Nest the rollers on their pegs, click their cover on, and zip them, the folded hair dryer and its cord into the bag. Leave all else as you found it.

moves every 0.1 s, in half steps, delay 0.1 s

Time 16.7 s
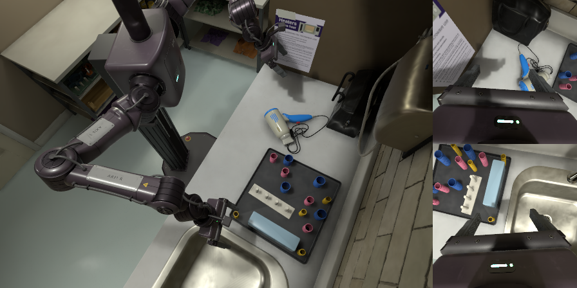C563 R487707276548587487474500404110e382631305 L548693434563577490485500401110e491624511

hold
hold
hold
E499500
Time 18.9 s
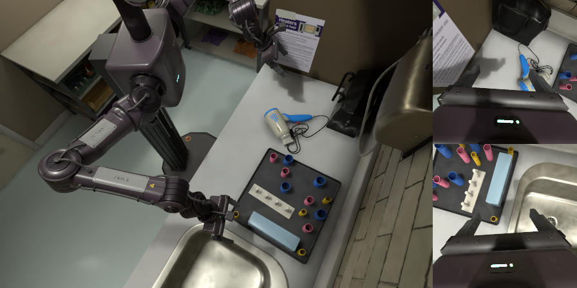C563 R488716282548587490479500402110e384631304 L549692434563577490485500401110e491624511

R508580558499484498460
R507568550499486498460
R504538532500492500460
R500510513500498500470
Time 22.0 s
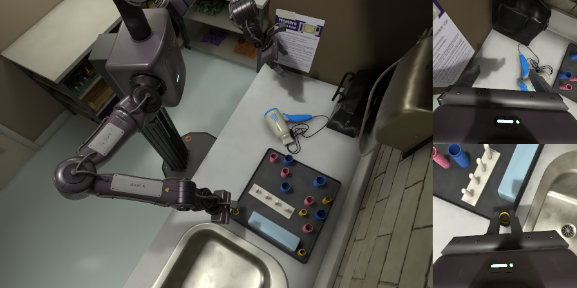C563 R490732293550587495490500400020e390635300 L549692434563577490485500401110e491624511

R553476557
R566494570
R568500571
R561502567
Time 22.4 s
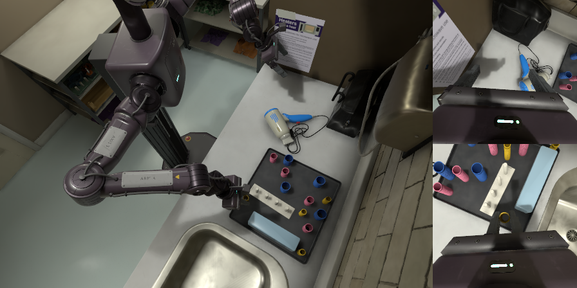C563 R502727305549587495490500400020e396639297 L549693433563577491485500401110e491624511

R549504558
R531508540
R515512522
R505518509
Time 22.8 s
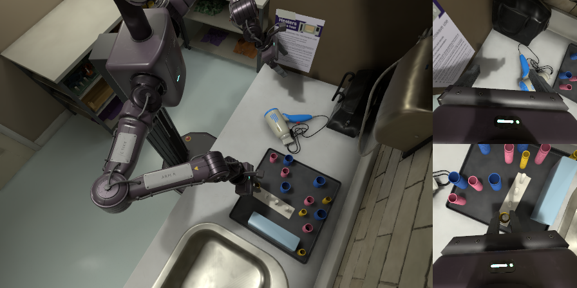C563 R512729315549587495490500400020e409648293 L549693434563577490485500401110e491624511

R499522504
R499514503
hold
hold
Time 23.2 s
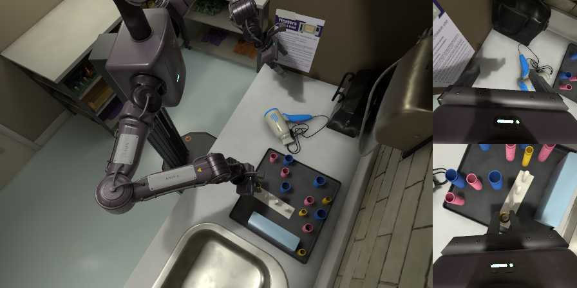C563 R513733316550587495490500400020e412650292 L549692433563577490485500401110e491624511

hold
R497500505
R496506508
R498526507
R499546503
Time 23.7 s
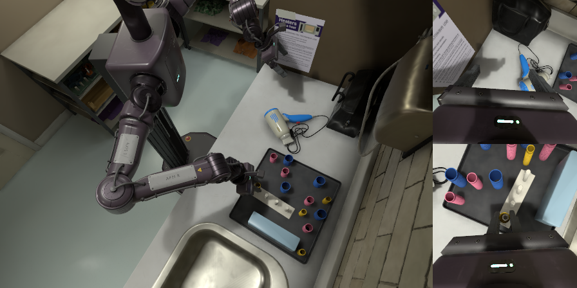C563 R513734316550587495490500400020e412650292 L549693434563577490485500401110e491624511

R498552501
R497544503499500498510
R497522503
R497506503500500500500
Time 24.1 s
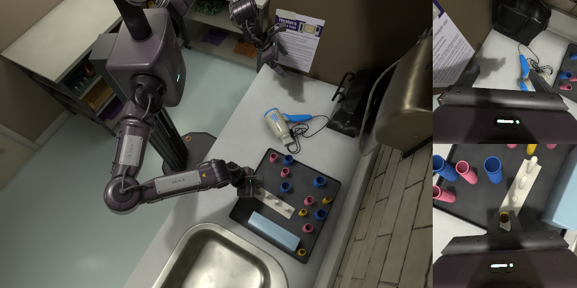C563 R513745316550587495490500400020e415653292 L549693433563577490485500401110e491624511

hold
hold
hold
R498494501
R498476501
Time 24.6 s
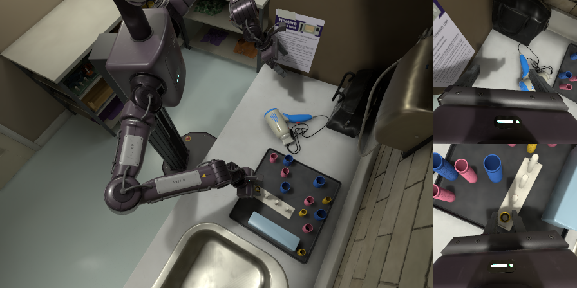C563 R513745317550587495490500400030e415653292 L549693434563577490485500401110e491624511

R499458503
R499452503
R502456499500500500504
R529466485
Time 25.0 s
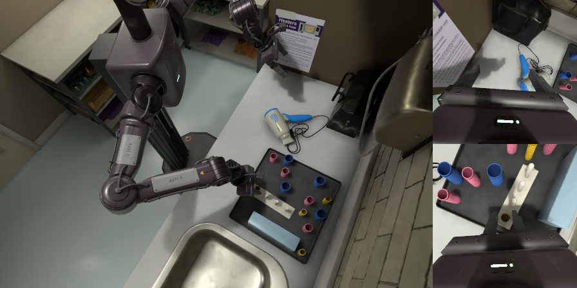C563 R513738316550587495490500400030e413651292 L549693434563577490485500401110e491624511

R555476468
R573484458
R578488455
R578492455
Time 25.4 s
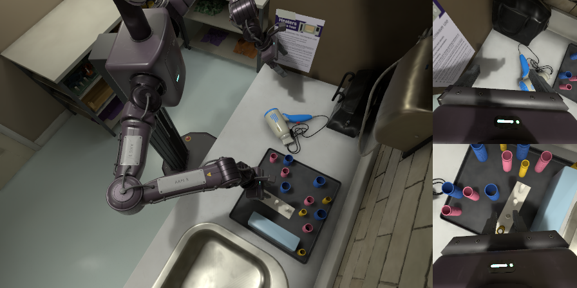C563 R523732310550587495490500400034e419655292 L549693434563577490485500401110e491624511

R576496455
R574504456e571528513
R574510456
R573514458
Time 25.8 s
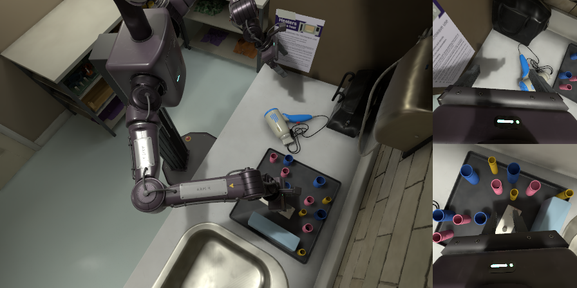C563 R543733298549587496491500400034e437663295 L549693434563577490485500401110e491624511

R561518466
R534508481
R509500495
hold
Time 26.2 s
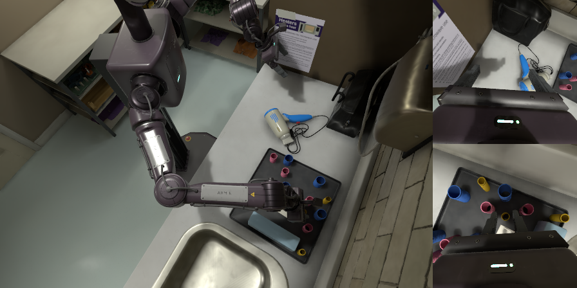C563 R554736292549587496491501400034e445666298 L549693433563577491485500401110e491624511

hold
R500520500
R506542498
R504548501
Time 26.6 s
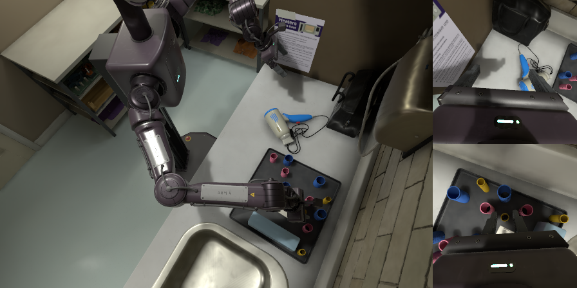C563 R554737292550587495490500400034e445667298 L548692434564577490485500401110e491624511

R501540502
R496522501
hold
hold
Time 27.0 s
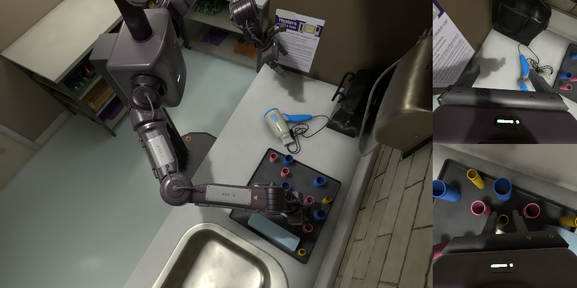C563 R555747291549587495490500400034e447670299 L549693433563577490485500401110e491624511

R499496503500500500482
R499498503
hold
hold
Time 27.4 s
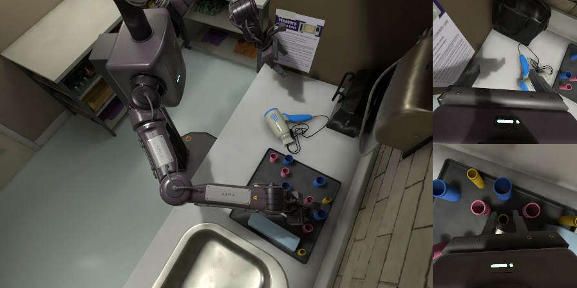C563 R555746291549587495490500400034e447670299 L549692434563577490485500401110e491624511

hold
hold
R499492503
R499464503
